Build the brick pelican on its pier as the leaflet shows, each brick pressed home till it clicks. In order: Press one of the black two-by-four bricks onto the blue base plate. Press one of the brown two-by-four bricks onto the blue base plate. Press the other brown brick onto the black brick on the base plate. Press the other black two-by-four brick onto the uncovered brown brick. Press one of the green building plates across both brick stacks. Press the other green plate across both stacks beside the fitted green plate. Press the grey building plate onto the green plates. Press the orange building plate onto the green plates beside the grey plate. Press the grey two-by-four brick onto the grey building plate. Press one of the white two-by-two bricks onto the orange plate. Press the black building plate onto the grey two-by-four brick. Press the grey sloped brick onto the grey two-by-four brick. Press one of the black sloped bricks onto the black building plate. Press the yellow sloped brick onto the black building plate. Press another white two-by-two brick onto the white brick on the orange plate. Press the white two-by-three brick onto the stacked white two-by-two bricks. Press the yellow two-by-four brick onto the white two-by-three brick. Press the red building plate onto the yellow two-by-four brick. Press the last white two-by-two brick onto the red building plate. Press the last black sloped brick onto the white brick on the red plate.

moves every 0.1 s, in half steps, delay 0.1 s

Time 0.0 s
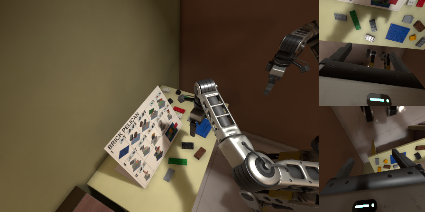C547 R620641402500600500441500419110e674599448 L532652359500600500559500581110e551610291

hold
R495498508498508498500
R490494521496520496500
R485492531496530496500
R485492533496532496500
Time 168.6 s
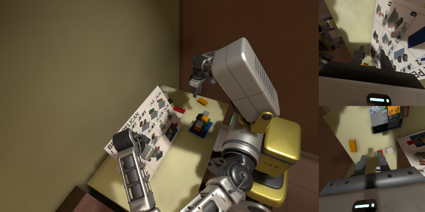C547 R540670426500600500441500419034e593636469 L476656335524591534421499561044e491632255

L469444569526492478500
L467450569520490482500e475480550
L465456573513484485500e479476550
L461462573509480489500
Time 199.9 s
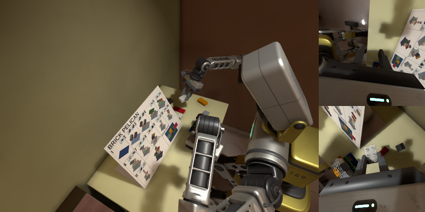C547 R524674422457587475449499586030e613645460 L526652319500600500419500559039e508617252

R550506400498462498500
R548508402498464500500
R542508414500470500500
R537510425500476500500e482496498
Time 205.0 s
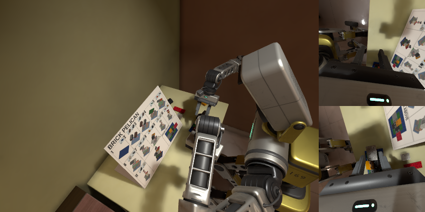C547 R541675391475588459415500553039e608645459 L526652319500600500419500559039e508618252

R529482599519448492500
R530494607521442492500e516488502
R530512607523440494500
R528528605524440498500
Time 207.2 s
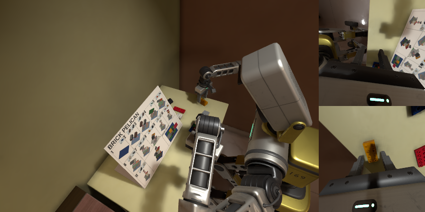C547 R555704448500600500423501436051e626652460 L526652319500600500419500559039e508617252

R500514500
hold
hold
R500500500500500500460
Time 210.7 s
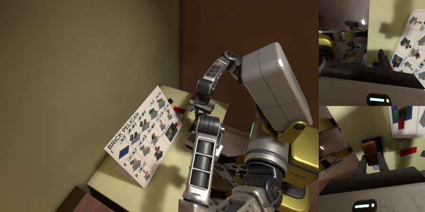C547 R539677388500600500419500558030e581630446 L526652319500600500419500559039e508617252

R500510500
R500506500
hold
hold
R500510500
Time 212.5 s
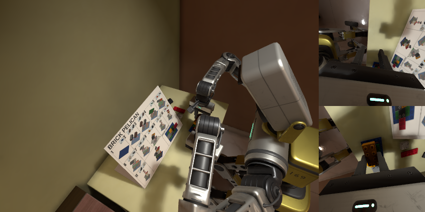C547 R539679388500600500419500558030e581632446 L526652319500600500419500559039e508618252

R500502500500500500510
R500502500500500500509
hold
hold
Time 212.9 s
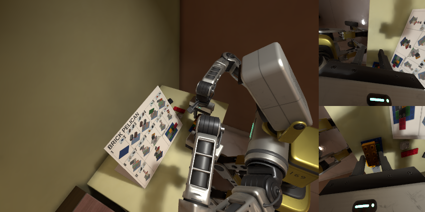C547 R539679388500600500419500558039e581632446 L526652319500600500419500559039e508617252

R500498500
R500486500
R500472502500502500500
R495456510500512500500
R490448521500524500500
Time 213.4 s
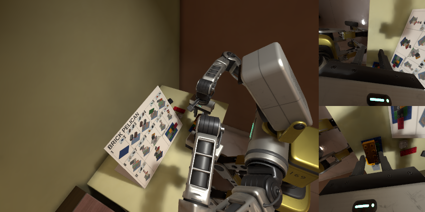C547 R539675388500600500420500560039e581630446 L526652319500600500419500559039e508617252

R477452548500540500500
R465466571500552500506e525482510
R458484584500558500500e523490510
R456500586500562500500e517500510
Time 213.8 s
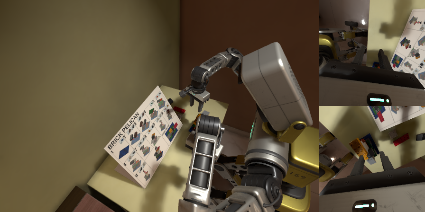C547 R533666400500600500442500582045e585626447 L526652319500600500419500559039e508617252

R458522582500564500500
R463542577502566500500
R467558567502564500500
R470570559500564500500
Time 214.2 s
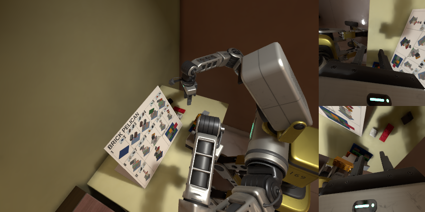C547 R525672417500600500486500599045e588628449 L526652319500600500419500559039e508617252

R473582552500564500500
R476586546502562500500
R480580536502552502500
R485570529502542502500
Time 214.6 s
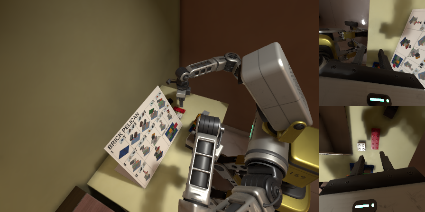C547 R519689427501600500531500595045e587635451 L526652319500600500419500559039e508617252

R492554521500530500500
R493536513500520500500
R495518506500510502500
hold
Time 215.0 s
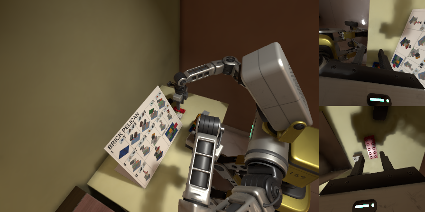C547 R517699431500600500550500587045e587641451 L526652319500600500419500559039e508617252

R502500500500500500500
hold
R500502500
R500516498
R502532498
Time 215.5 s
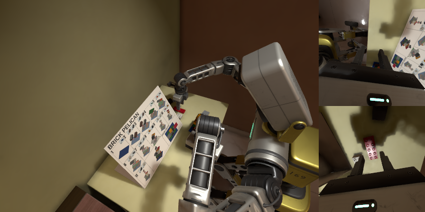C547 R517700431500600500550500586045e587641451 L526652319500600500419500559039e508617252

R502538500
R502534502
R500526500
R500518500
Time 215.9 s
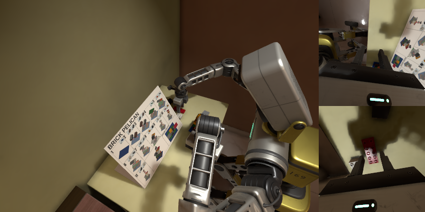C547 R518707431500600500550500586045e587644451 L526652319500600500419500559039e508617252

R500510500
R500506500
hold
hold
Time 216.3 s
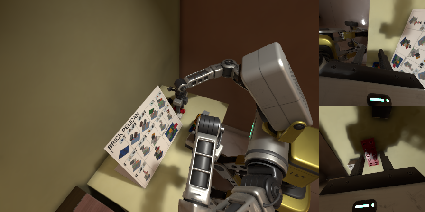C547 R518709431500600500550500586045e587645451 L526652319500600500419500559039e508617252

R500498500500500500460
R500498500500500500460
R500500500500500500464
hold
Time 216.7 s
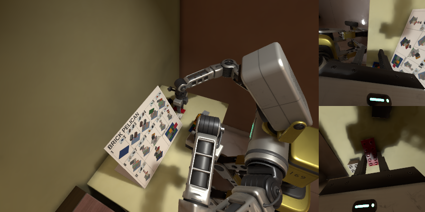C547 R518709431500600500550500586031e587645451 L526652319500600500419500559039e508617252

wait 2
R500486500500496500500
R500468498500492500500e502478500
R500442498500480500500
R502422496500466500500
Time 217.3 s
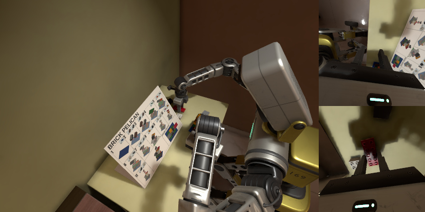C547 R518705431500600500546500589031e587644451 L526652319500600500419500559039e508617252

R505408488500454500500
R508402481500446500500
R513402469500440498500
R518408460500438498500
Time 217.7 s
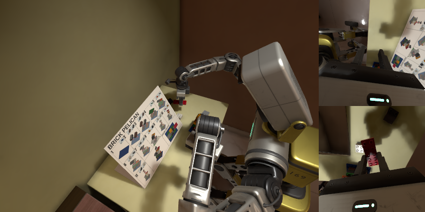C547 R519685428500600500513500599031e588636451 L526652319500600500419500559039e508617252

R526424442500438500500
R533440429500438500500
R538464417500438498500
R541482409500438498500
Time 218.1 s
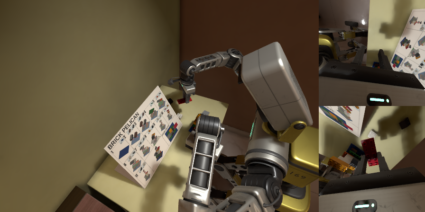C547 R525670415500600501467499594031e587629450 L526652319500600500419500559039e508617252

R543496406498440498500e485490489
R543502408498444500500e481492486
R538508417498452500500e477496484
R533514429498462500500
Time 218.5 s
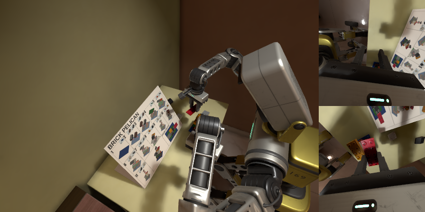C547 R534669396500600501431499572031e584626447 L526652319500600500419500559039e508617252

R521516452500474500500
R511514473500484500500
R505510490
hold
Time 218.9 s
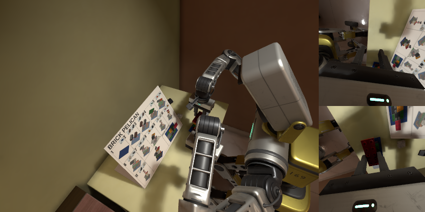C547 R538672387500600501419500559031e580627444 L526652319500600500419500559039e508618252

hold
hold
R498506500
R498510502
R498512500
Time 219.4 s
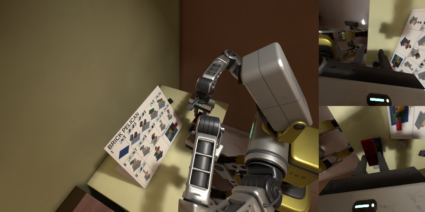C547 R538673387500600501419500559031e580627445 L526652319500600500419500559039e508618252

R500512500498500500500
hold
hold
hold
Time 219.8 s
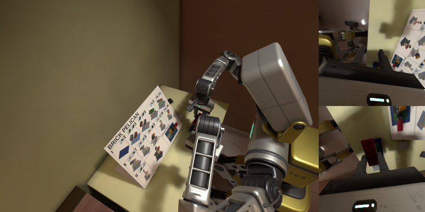C547 R538675387500600500419500559031e580629445 L526652319500600500419500559039e508618252

R500508500
R500516500
R500524500500500498500
R500530500
R500530500500500496500
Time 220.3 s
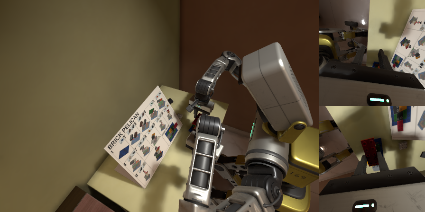C547 R538676387500600500419500559031e580629445 L526652318500600500419500559039e508617252

R500532502
R500534502498500500500
R500530502498500504500
R500518502
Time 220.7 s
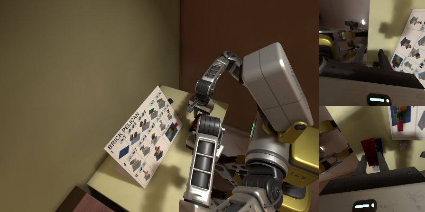C547 R538676387500600500419500559031e580629445 L527652318500600500419500559039e508618252

R500504502500500498500
R500502500
R500500500
hold
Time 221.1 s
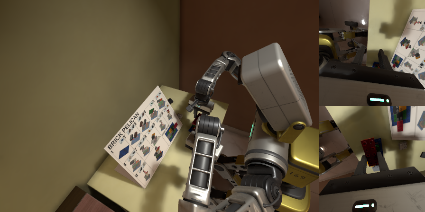C547 R538676387500600500419500559031e580629445 L526652319500600500419500559039e508618252

hold
R500500500500500498510
R500500500500500498509
hold
hold
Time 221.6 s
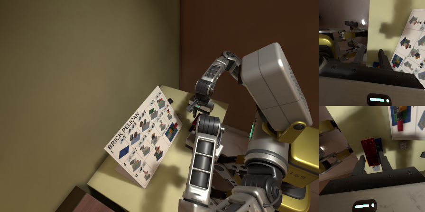C547 R538676387500600500419500559040e580629445 L526652319500600500419500559039e508618252

R500498500
R500488500
R498474502
R491458513
R481450530500498500540
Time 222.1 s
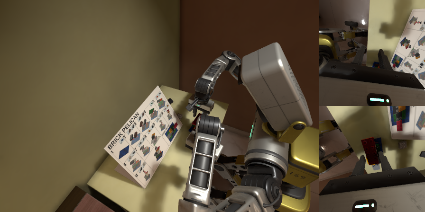C547 R538673387501600500419501559040e580628445 L526652319500600500419500559039e508618252

R465458553500496500540
R451474572500494500540
R446500581500494500522
R450526578e505516509
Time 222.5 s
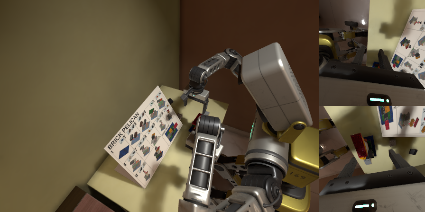C547 R531665397501600500418501557100e582626445 L526652319500600500419500559039e508618252

R458556564502496500500e505526511
R467580549502494502500e501538510
R479598532500494502500e501546510
R486602521500496500500
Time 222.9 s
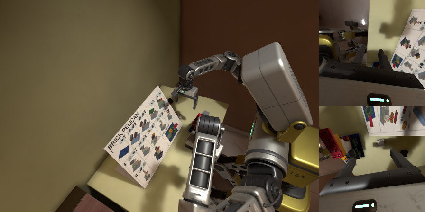C547 R522675411501600500416501554102e583632447 L526652319500600500419500559039e508617252

R493592511502496500500
R497576506
R500556502500498502500
R500540500
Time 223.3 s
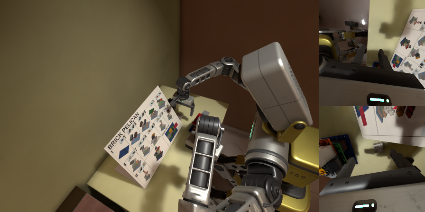C547 R520694414501600500414500551102e583641449 L526652319500600500419500559039e508617252

R498520500500498500500
R500506500
hold
hold
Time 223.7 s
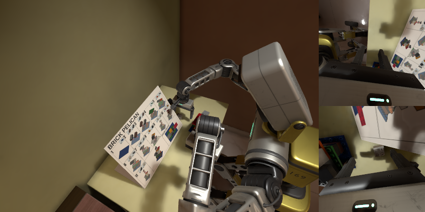C547 R520700414501600500414500550102e583643449 L526652319500600500419500559039e508617252

R500514500
R502528500
R502536500
R502532500
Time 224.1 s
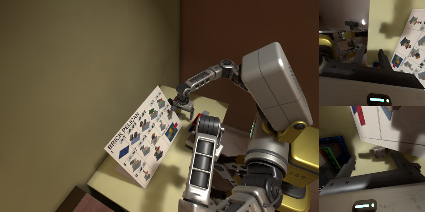C547 R520703414500600500414500550102e583645449 L526652319500600500419500559039e508617252

R500522500
R500514500
hold
hold
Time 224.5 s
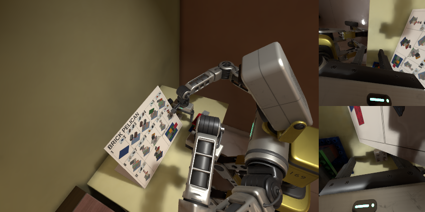C547 R520708414500600500414500550102e583647449 L526652319500600500419500559039e508617252

R500500500500500500460
R500500500500500500460
R500500500500500500460
R500500500500500500460
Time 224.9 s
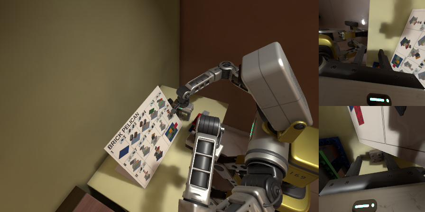C547 R520708414500600500414500550047e583647449 L526652319500600500419500559039e508617252

R500500500500500500460
hold
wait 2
R500484500
R500468500500502500500
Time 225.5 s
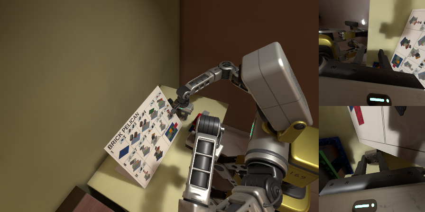C547 R520708414501600500414500550030e583647449 L526652319500600500419500559039e508617252

R500444498
R502424498500502500500
R505408494500504500500
R507400491500506500500
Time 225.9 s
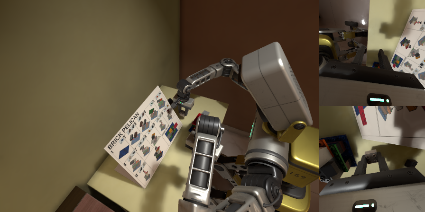C547 R520694414500600500414500552030e583642449 L526652319500600500419500559039e508617252

R512398483500506500500
R518400476500506500500
R529414465500504498500e503452492
R541432454500504498500
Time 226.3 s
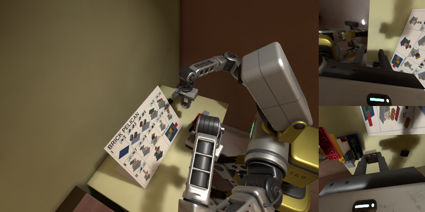C547 R524673410500600500417500555030e583633448 L526652319500600500419500559039e508617252

R550460440500506500500
R555484433500506500500
R554504435
R548512442498502498500
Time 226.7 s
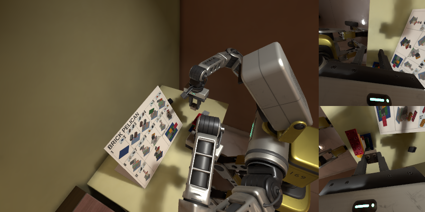C547 R534666397500600501419499558030e584626447 L526652319500600500419500559039e508617252

R532516461498502500500
R516516479500502500500
R507512493
hold
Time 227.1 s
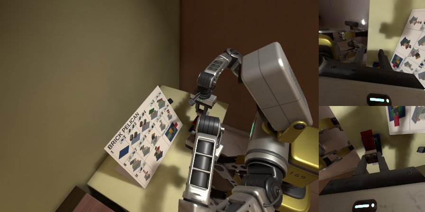C547 R540669390500600501420500559030e583626446 L526652319500600500419500559039e508617252

hold
hold
R498506502
R498512502
R498514500
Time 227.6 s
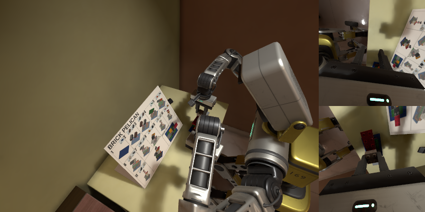C547 R540670390500600501420500559030e583627447 L526652319500600500419500559039e508617252

R500510500
R500506500
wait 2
R500500500
R500496500
hold
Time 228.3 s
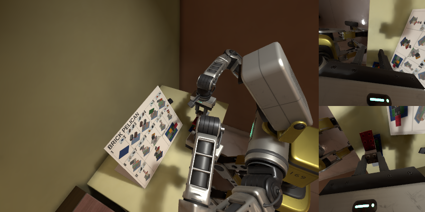C547 R540672390500600500420500559030e583628447 L526652319500600500419500559039e508617252

R502498500
R502504500
R500506500
hold
